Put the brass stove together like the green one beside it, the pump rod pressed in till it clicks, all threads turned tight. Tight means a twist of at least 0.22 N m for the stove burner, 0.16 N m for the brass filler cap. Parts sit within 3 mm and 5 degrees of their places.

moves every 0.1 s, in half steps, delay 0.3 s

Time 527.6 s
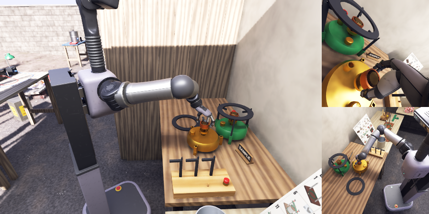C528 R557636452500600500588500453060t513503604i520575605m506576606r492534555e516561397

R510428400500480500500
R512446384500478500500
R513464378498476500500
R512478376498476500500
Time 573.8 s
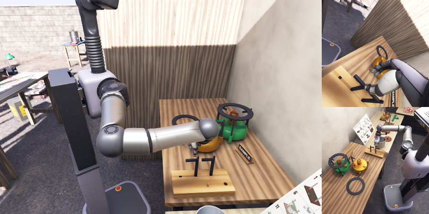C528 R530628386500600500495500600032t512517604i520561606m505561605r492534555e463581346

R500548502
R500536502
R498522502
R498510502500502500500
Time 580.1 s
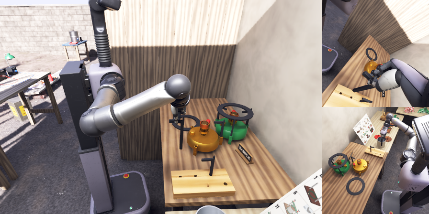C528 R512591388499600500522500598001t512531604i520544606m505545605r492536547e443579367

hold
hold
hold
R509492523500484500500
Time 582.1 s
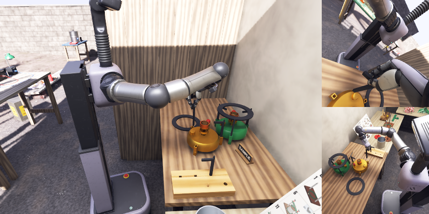C528 R537600437499600500406499534001t512531604i520544606m505545605r492536547e499563400

R544538594500418498500e532484657
R539540583500428498500e524506639
R532542569500442498500e515518614
R519540545500462498500e509522570
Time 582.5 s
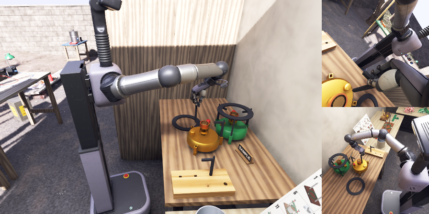C528 R546606454499600500401499486001t513530604i520543606m505545605r492536547e507556426

R507536524
R500524508
R498512502
hold
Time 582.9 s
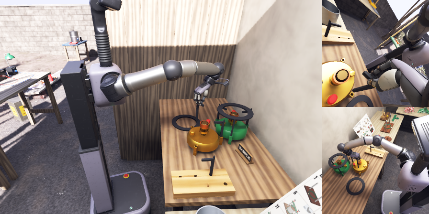C528 R551614464500600500410500456001t513530604i520543606m505545605r492536547e509559440

R498500502
hold
hold
hold
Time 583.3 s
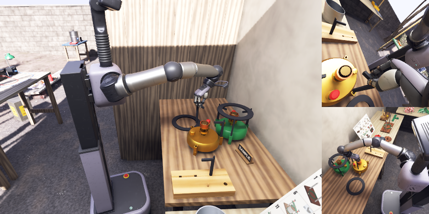C528 R551616465500600500411500455001t513530604i520543606m505545605r492536547e509560441

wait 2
R494496501
hold
R494496501
hold
R496496501
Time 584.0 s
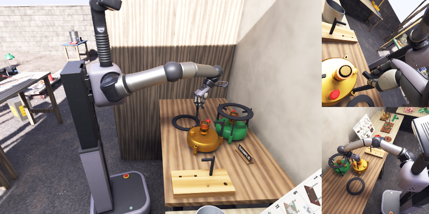C528 R551616465500600500411500455001t513530604i520543606m505545605r492536547e509560440

hold
Rt509544467
hold
R492506508498502502500
R486514517497506505500
R482528527496508507500
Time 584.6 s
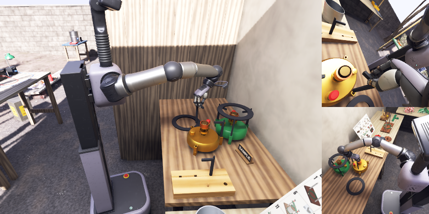C528 R551616464500600500411500455001t512530604i520543606m505545605r492536547e509560440

R481534529496510507500
R485534521
R489528514498504502500
R494518507
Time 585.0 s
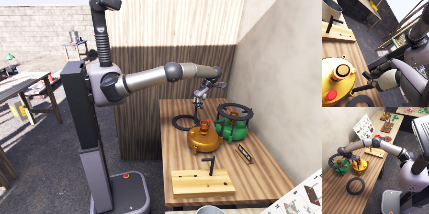C528 R549619467497600498409497458001t512530604i520543606m505545605r492536547e510563443

R495510503
R498504502
hold
hold
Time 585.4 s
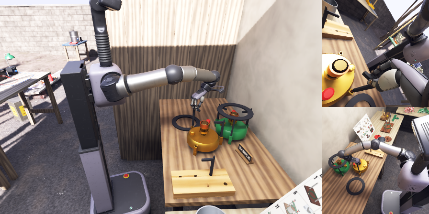C528 R548624469496600497408495460001t512530604i520543606m505545605r492536547e510565444

hold
R498498502
R498500502500502500500
R500504502
R500508502
R498510502
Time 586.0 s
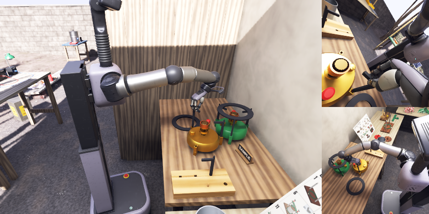C528 R548625469496600497408495460001t512530604i520543606m505545605r492536547e510565444

R498512502
R496512501
R498512502
R498512502
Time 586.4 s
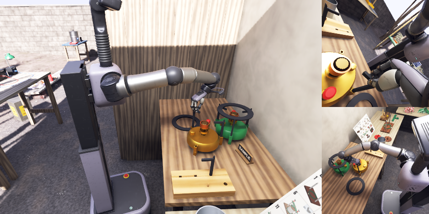C528 R548627469496600497408495461001t512530604i520543606m505545605r492536547e511567444

R498510502
R496510501
R496510501
R496512501
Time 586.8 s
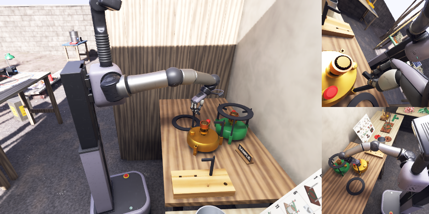C528 R548629469496600497408495461001t512530604i520543606m505545605r492536547e511568445

R498512502
R498512502
R498512502
R498510500
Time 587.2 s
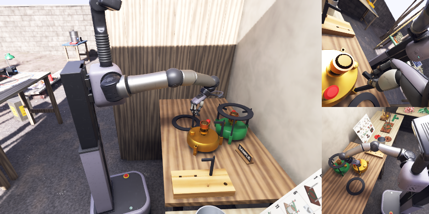C528 R548632469496600497408495461001t512530604i520543606m505545605r492536547e511569445

R498510500
R498510502
R498512502
R498510502
